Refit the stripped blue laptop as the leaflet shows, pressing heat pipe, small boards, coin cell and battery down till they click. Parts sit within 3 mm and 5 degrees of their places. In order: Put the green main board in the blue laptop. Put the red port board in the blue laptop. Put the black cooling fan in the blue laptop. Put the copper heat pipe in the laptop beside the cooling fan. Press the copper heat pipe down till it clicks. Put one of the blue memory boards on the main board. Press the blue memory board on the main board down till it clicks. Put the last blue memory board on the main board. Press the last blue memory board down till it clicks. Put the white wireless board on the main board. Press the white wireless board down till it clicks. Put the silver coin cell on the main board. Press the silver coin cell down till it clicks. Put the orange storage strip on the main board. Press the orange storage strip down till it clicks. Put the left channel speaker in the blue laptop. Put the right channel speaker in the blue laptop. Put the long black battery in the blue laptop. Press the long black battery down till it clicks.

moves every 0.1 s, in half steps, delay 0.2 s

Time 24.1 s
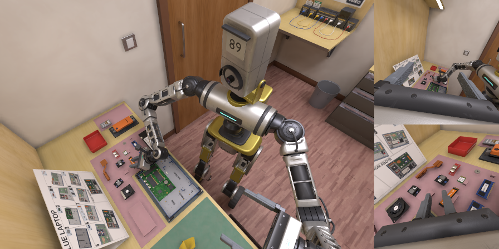C553 R417738365419558507507498600026e442690429 L524620276418507557557503582110e597672280

R455498531500534502500
R455498531500536504500
R455500531500536504500
R455500531500536502500
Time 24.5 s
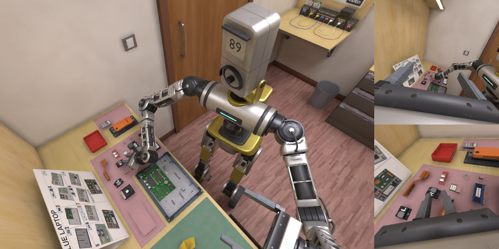C553 R406738372423557528533498594026e442690426 L524620276418507557557503582110e597672280

R457500531500536502500
R457498531500534502500
R459500529500534502500
R465506526500530502500
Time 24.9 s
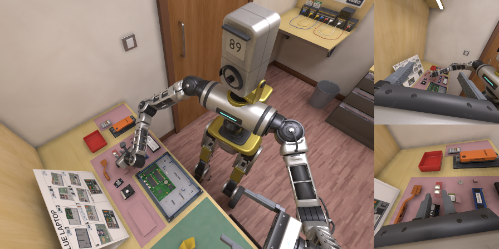C553 R396738379433555549558499581026e442691422 L524620276418507557557503582110e597672280

R472514519500524502500
R483524510
R494532503500504502500
R500522502
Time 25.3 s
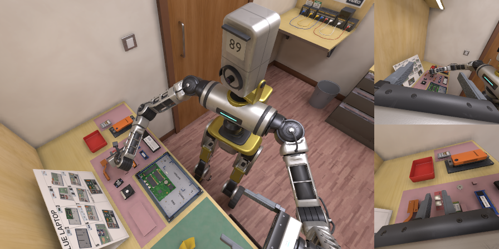C553 R388739385445554563575499566026e442691416 L524620276418507557557503582110e597672280

R500508500
hold
hold
R500510498500498498500
